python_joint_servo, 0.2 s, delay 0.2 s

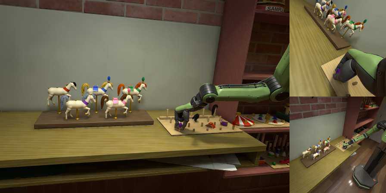R joints -11 33 98 -61 57, 420 -416 36, 3 -3 -100, 73 -68 5, 1, tips 15 34 125, 16 58 127, 6 43 74, -10 41 66. Torso joints 811. Base. Camera 554 525 412, 5 -97 -25, -100 -7 7
arm.servo_j([-0.190, 0.581, 1.719, -1.071, 0.998])
arm.gripper.move(0.001)
arm.move_thumb(0.015, 0.034, 0.125)
arm.move_index(0.016, 0.058, 0.127)
arm.move_middle(0.006, 0.043, 0.074)
arm.move_ring(-0.010, 0.041, 0.066)
torso.move(0.811)
base.move(0.000, 0.000, 0.000)

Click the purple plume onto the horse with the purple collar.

arm.servo_j([-0.198, 0.596, 1.756, -1.103, 1.014])
arm.gripper.move(0.000)
arm.move_thumb(0.016, 0.045, 0.121)
arm.move_index(0.018, 0.044, 0.121)
arm.move_middle(0.006, 0.043, 0.071)
arm.move_ring(-0.010, 0.041, 0.063)
